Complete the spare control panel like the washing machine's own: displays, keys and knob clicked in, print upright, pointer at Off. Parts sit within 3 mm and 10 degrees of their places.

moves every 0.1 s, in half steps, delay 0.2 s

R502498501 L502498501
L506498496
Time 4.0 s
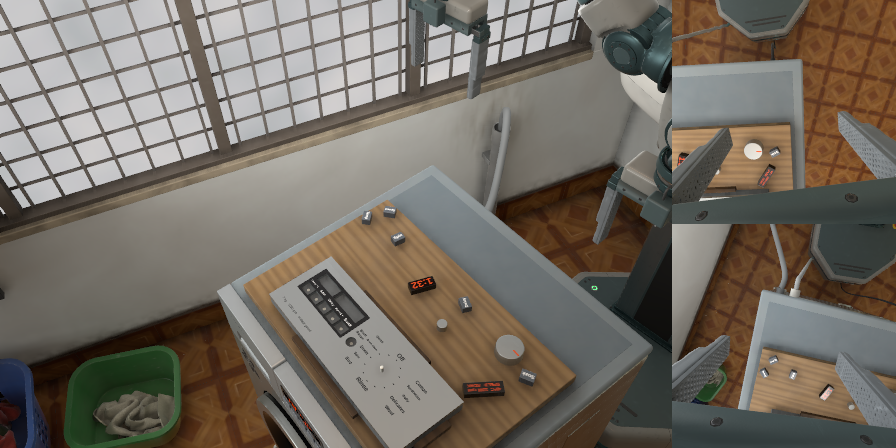C550 R535687490500600500565500424128e568624569 L597700390500600500565500424128e666647342

L513498491
L530498472
L553498447
R504498500 L575498422
L595500403e609524449
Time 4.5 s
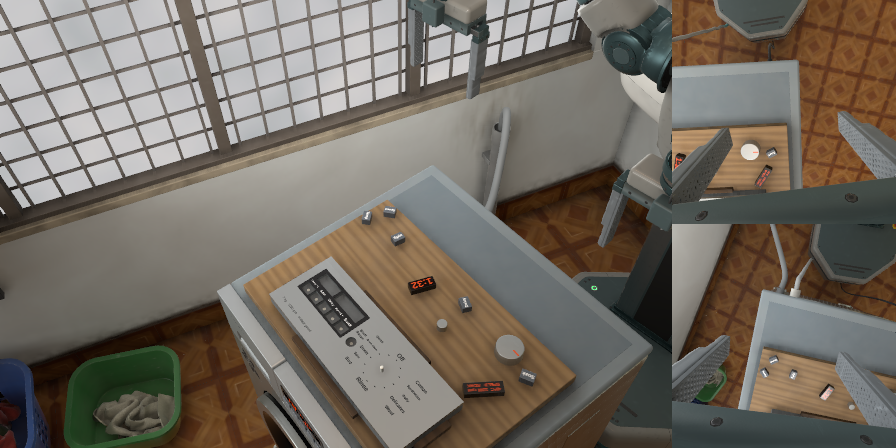C550 R535687491500600500565500424128e568624569 L601699386500600500565500424128e670648340

L604500394e622528450
L607498391e626530457
L602498397e621528466
L594498407e617510481
L574498426e593502490
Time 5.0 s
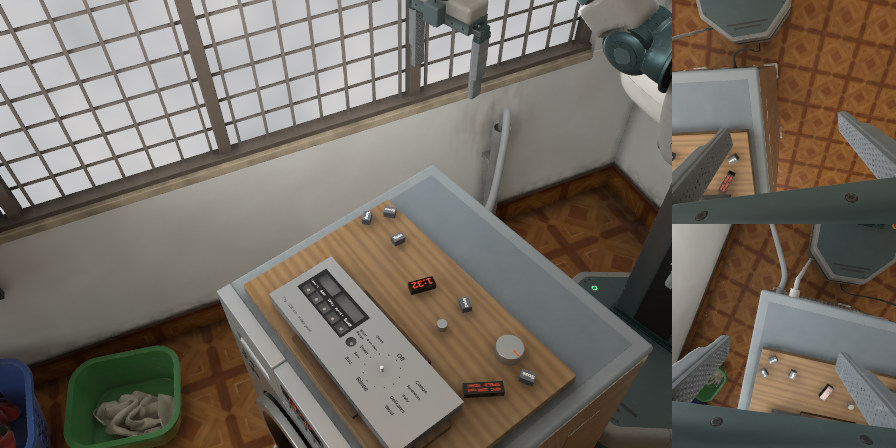C550 R536687490500600500565500424128e568624569 L623700362499600500565501424128e696654329

L549498452
L527498475
hold
hold
hold
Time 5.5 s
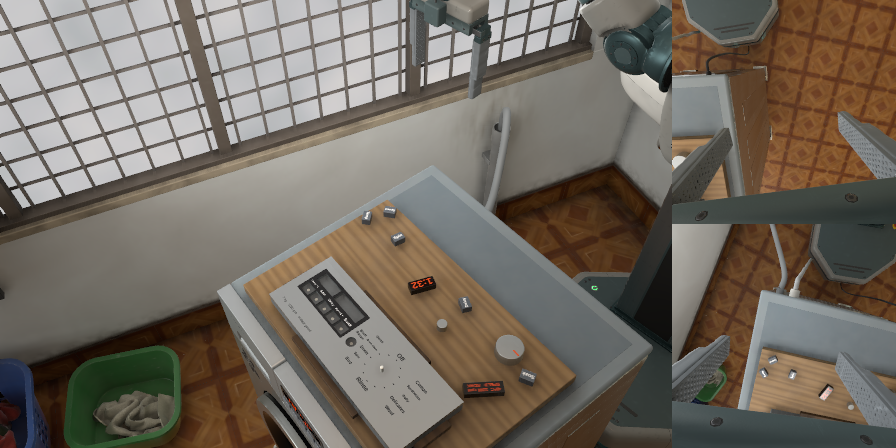C550 R536687490500600500565500424128e568623569 L631700353500600500565500424128e709655328

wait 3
L501498503
R503498503 L502496505
R505498504
hold
R503498503
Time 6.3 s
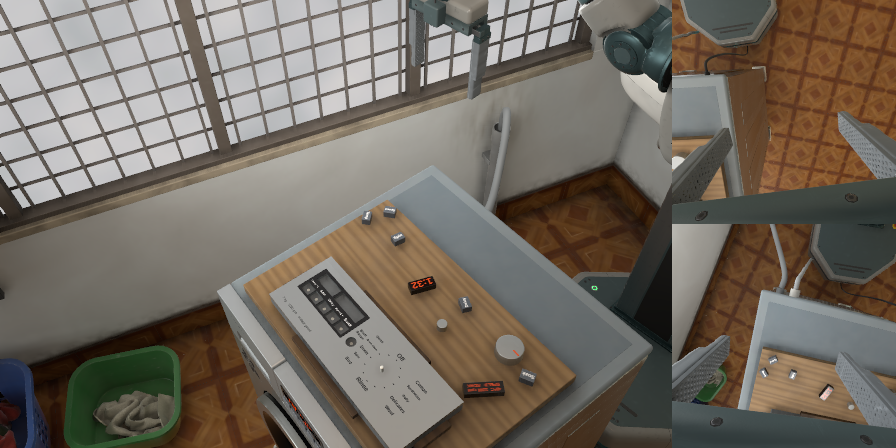C550 R536687490500600500565500424128e568624569 L631699353500600500565500424128e709655328

hold
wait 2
R500498504
R499498506497502501500
R495498511497504501500
R491498516496506500500
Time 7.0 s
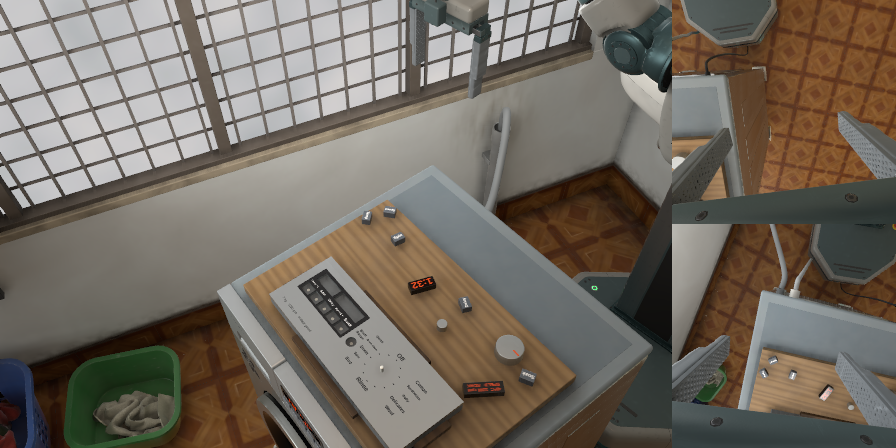C550 R536687491500600500565500424128e568624570 L631699353500600500565500424128e709655328

R486496520493508501500
R484496526493510501500
R480498530491512500500
R478500534489514499500e506526534
R474500537487516500500
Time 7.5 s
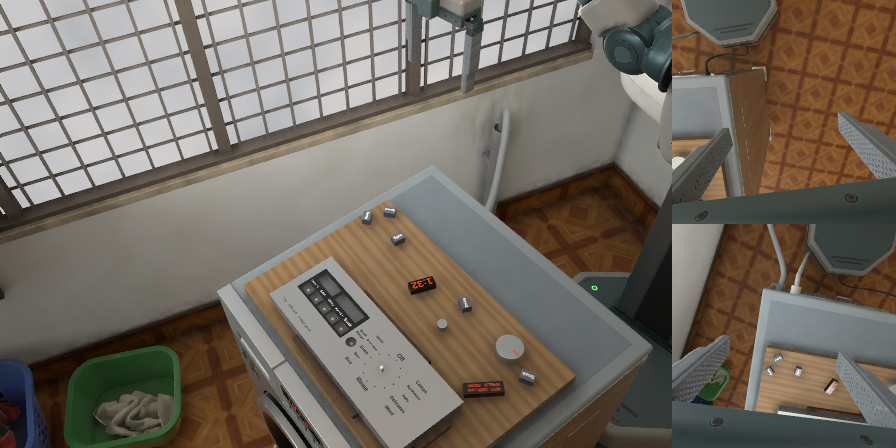C550 R533686495500600495560497420128e569628575 L631699353500600500565500424128e709655328

R473502540487516500500
R469504543485518500500
R468510545485520500500e502550549
R466514546483520499500e502556549
R467518544482520496500e500562548
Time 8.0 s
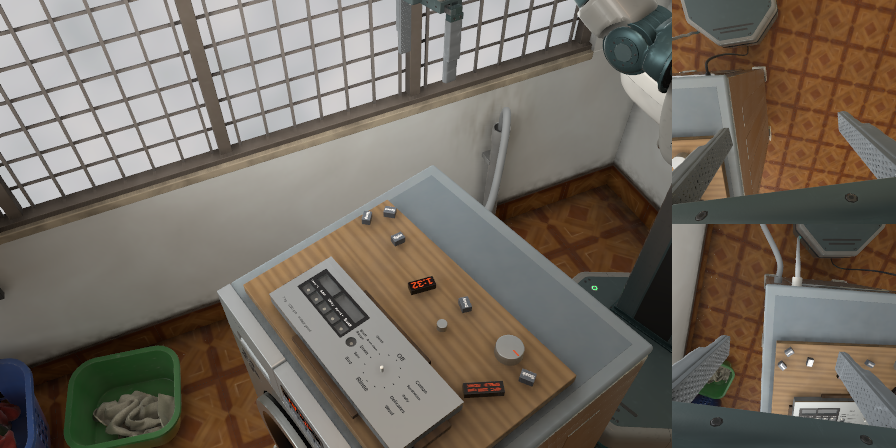C550 R526687503499599485549487414128e570637585 L631699353500600500565500424128e709655328

R465524543480520495500e496572547 L502500501
R465528539480520495500
R464534534478520494500
R463540527479520493500
R465546519478520490500
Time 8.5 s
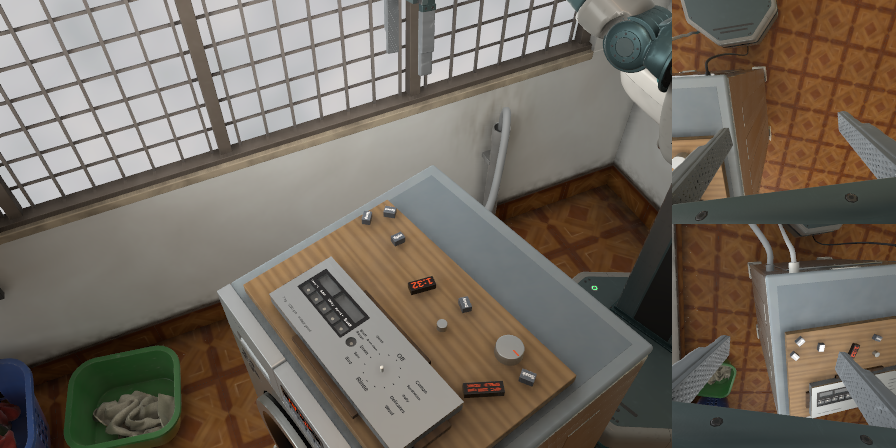C550 R518693512499595468534471411128e569654596 L631699353500600500565500424128e709655328

R465552510478518490500
R466554498479516488500
R465558484479514488500
R468558470480512486500e466592487
R472558456482508487500e461602475
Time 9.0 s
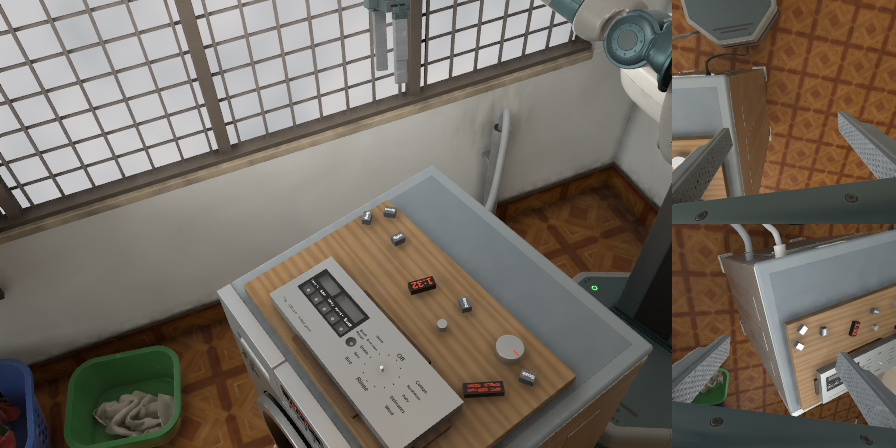C550 R510705512502588453519454413128e564676600 L631699353500600500565500424128e709655328

R475556440482506487500e452604460 Le497500501
R477554426483504488500e446602449
R481548408483500488500e441594433
R484540391485498489500e439588421
R488532378486496492500e436574409
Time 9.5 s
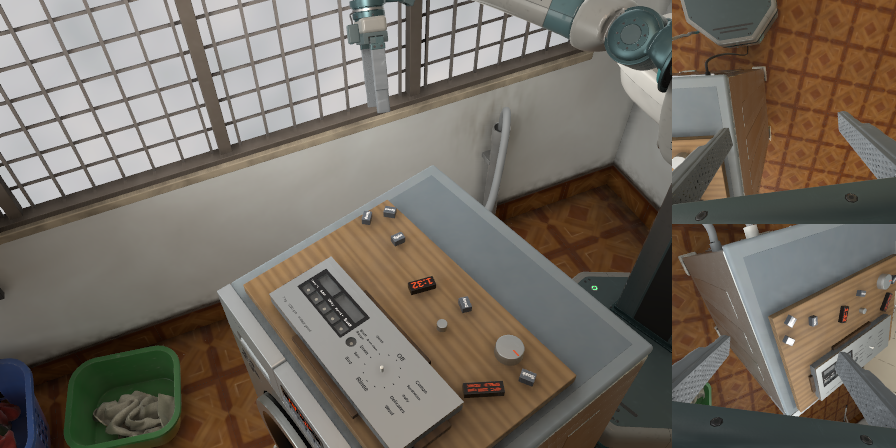C550 R504716500507582443512442419128e555697592 L631699353500600500565500424128e709655328

R496522366488494492500e437566398
R502512356490492493500e436548389
R510504348494490495500e437536379
R518496341495490496500e437520368
R528492334500488496500e442510359
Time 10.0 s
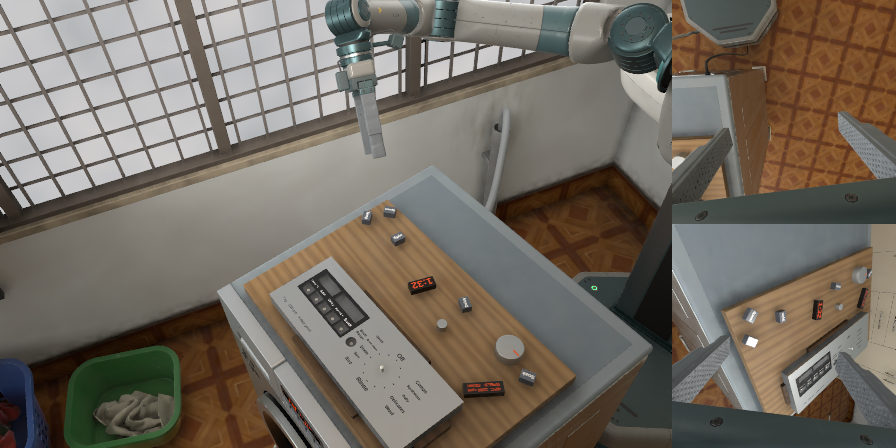C550 R503721468517576437512435425128e541710570 L631699353500600500565500424128e709655328

R536492330503488495500e448494355
R547496330507488494500e455486349
R555502336510490492500e463474351
R563508344516490490500e473472349
R569516355520492489500e481460355
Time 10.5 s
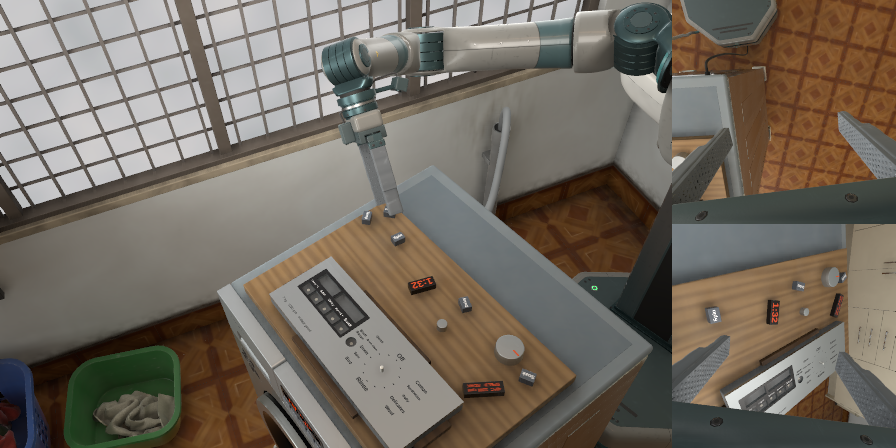C550 R510721435526577442515437424128e530709540 L631699353500600500565500424128e709655328

R571522365524494491500e490460354
R572526377528498493500e498452360
R570528387528500495500e505448364
R566526398529500498500e514446370
R562524408530502503500e520446375
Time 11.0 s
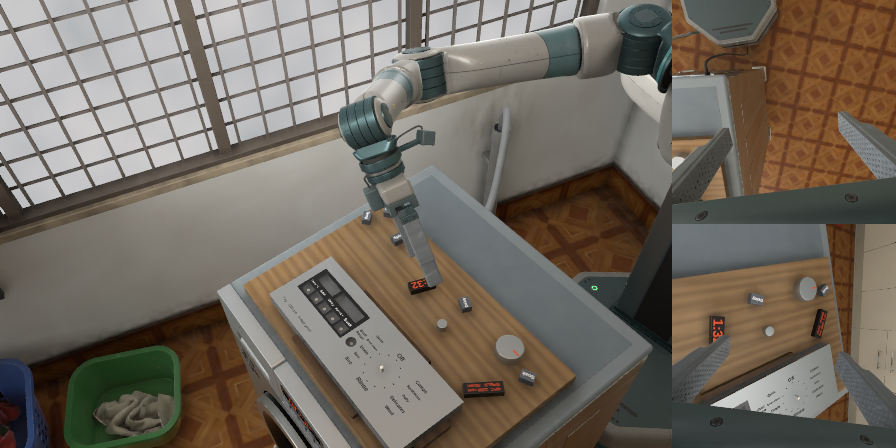C550 R524726406534584458514451414128e527699510 L631700353500600500565500424128e709655328

R557520418528504506500e526444380
R550518429529506509500e532440387
R544512439525508512500e534442397
R538508445525508514500e539442406
R531504452521508516500e540448413
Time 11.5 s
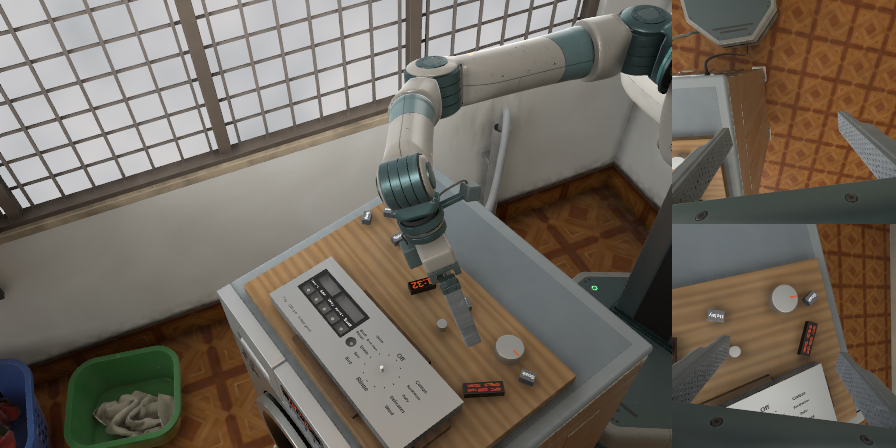C550 R535730388530592477513472405128e532687485 L631699353500600500565500424128e709655328

R525500459520508518500e543450421
R519498464518510519500e543450425
R515496467516510518500e545450431
R513492473514510517500e544454439
R508490477512508517500e542462447
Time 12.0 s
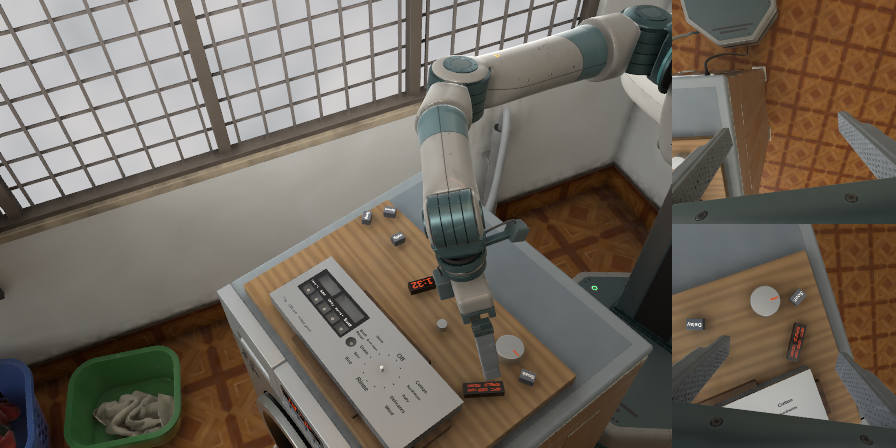C550 R541731377516598491508490401128e541676469 L631700353500600500565500424128e709655328

R505488480510508516500e540468450
R503488484509508515500e537474453
R501488487507506514500e533476462
R502490490505506513500e528480467
R501490494504504511500e524482476
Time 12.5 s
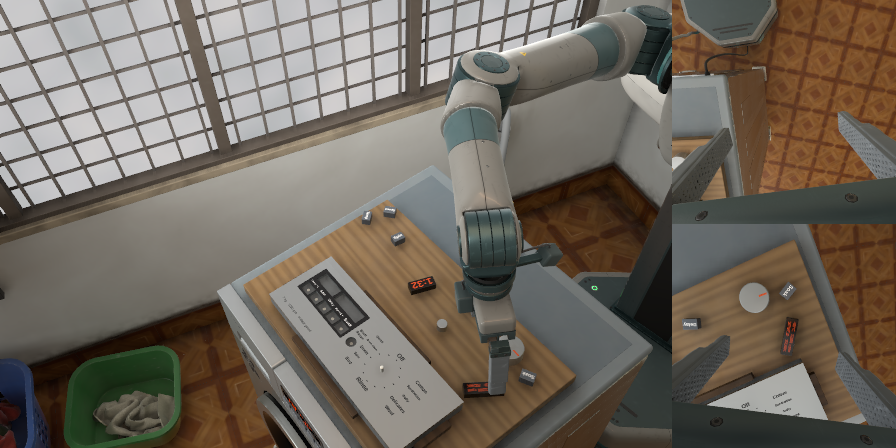C550 R542729373506600498504497400128e548668460 L631699353500600500565500424128e709655328

R502492496503504508500e520490476
R501492498502502505500
hold
hold
hold
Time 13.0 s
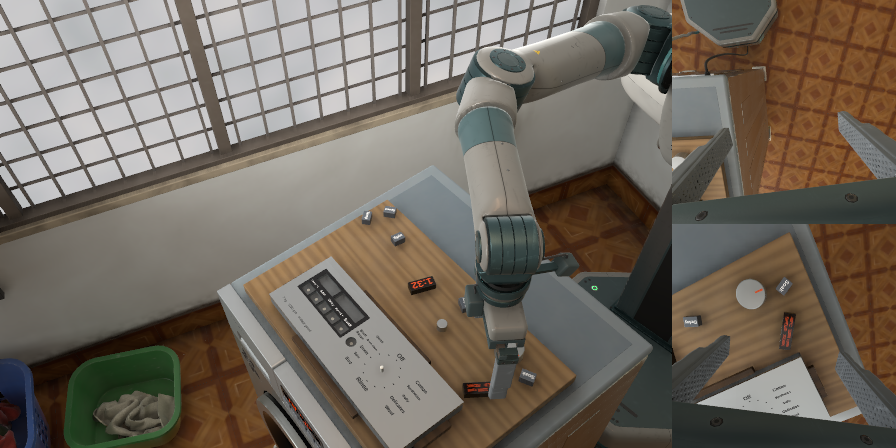C550 R542728371500600500502500400128e552665457 L631699353500600500565500424128e709655328

R500510504500502500460
R500528504499502502460
R500564504499500502460
R498590504500500500460
R500598504500500500460
R498586504
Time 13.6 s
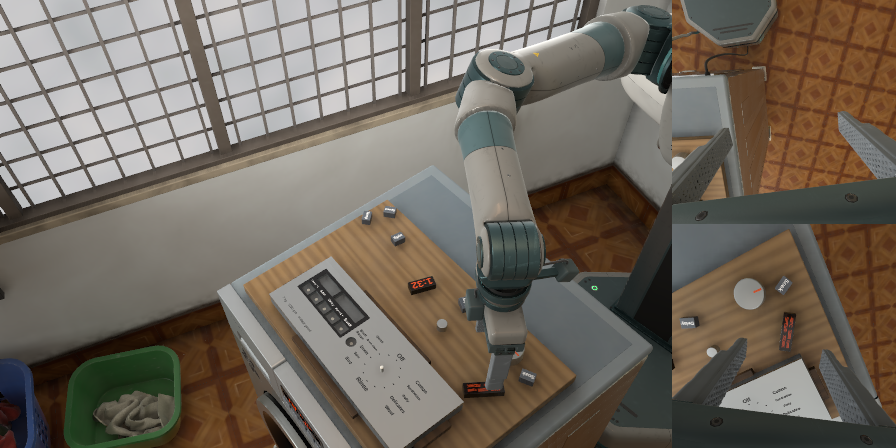C550 R542737372500600500501500400048e550669457 L632699353500600500565500424128e709655328

R500560504
R500534504
R500514504
R501504503
hold
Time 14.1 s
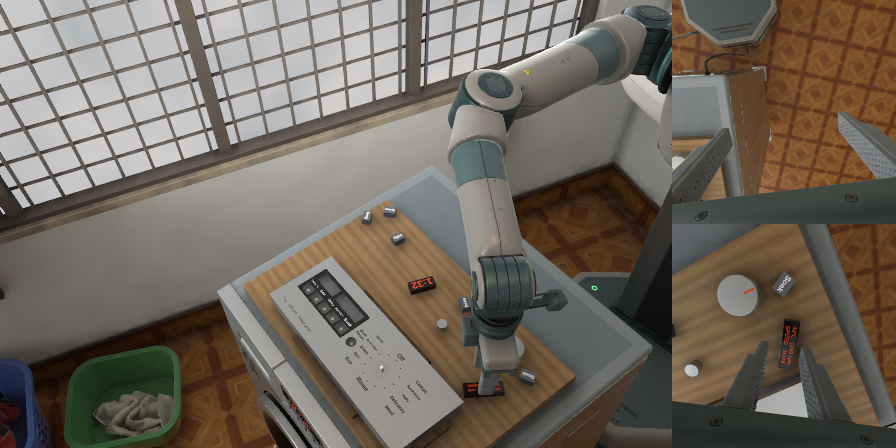C550 R541749372500600500501500400037e548676457 L631700353500600500565500424128e709655328

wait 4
R500496504
hold
hold
R500498504
hold
hold
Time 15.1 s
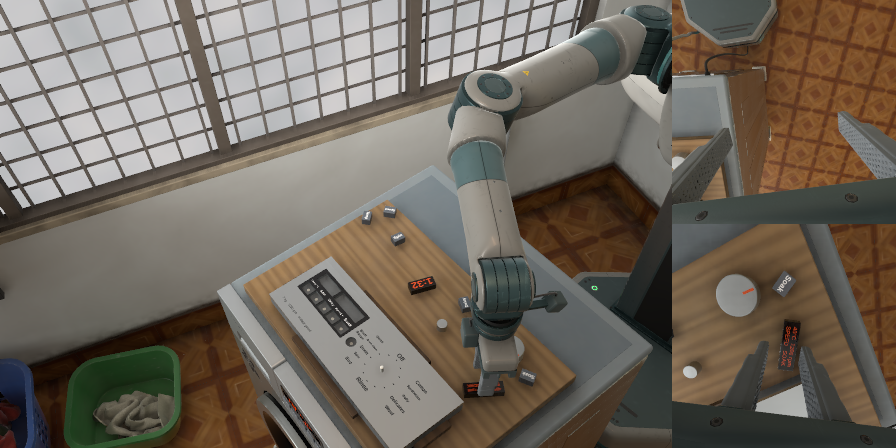C550 R541750372500600500501500400037e548676457 L631699353500600500565500424128e709655328

R501506498
R501516494500498500500
R501530494
R502536496
R502532501
R501522503
hold
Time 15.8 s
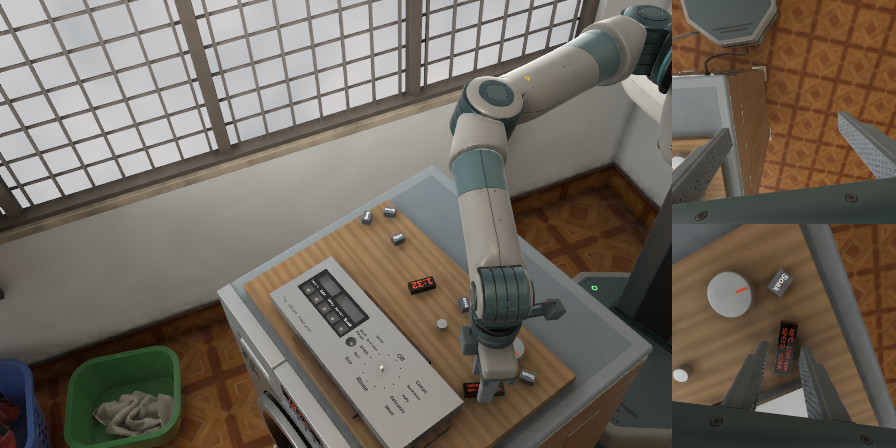C550 R542755370500600500502500400037e549680455 L631700353500600500565500424128e709655328

R501504503500498500463
hold
hold
hold
R501496503
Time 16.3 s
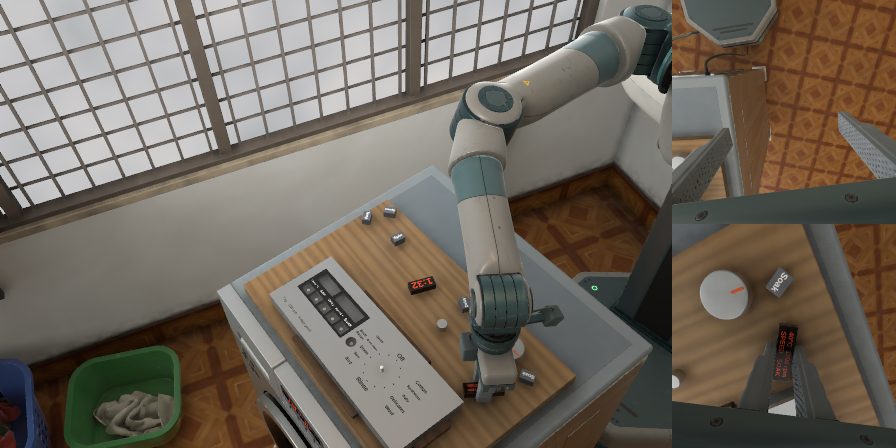C550 R542757370500600500503500400020e549681455 L631699353500600500565500424128e709655328

R501478503
R500456504498502499500
R497434505498504499500
R496426509500512500500
R487442514500530500500
R477466520500550500500
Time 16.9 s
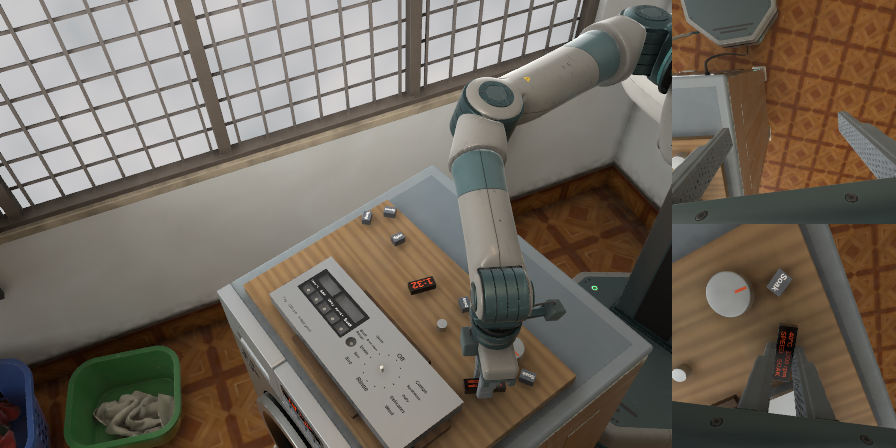C550 R541748370500600500500500400020e549676456 L631699353500600500565500424128e709655328

R467486529500570500500e492488514
R461494533500582500500e490490517
R457496535500590500500e489490519
R457498535500592500500
R457498535500594500500
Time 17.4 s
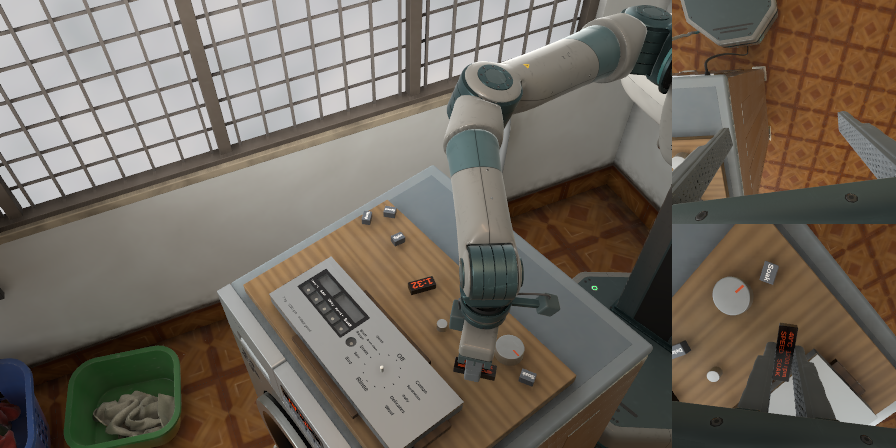C550 R535744375500600500453500412020e547672460 L631700353500600500565500424128e709655328

R457498535500592500500
R456498537500592500500
R456498537500592500500
R457498535500594500500
R457498535499594502500
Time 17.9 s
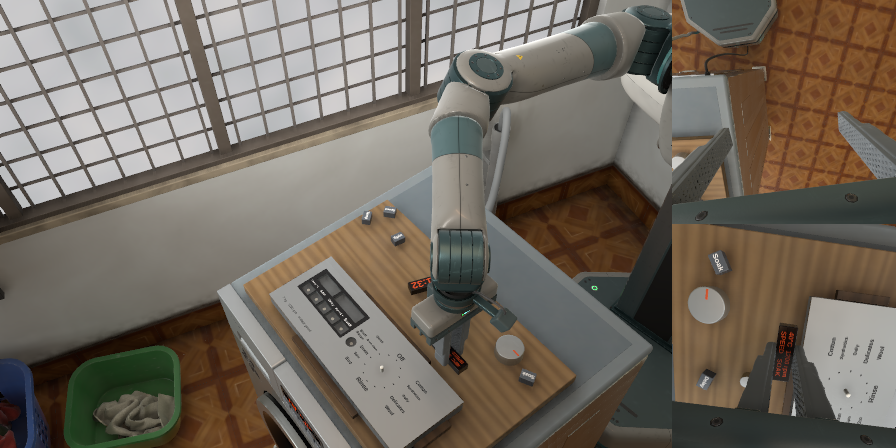C550 R526744382500600500410500456020e544671466 L631699353500600500565500424128e709655328

R457498535499594502500
R457498535499592502500
R456498537500592500500e493494515
R457498535500594500500
R457498535500594500500
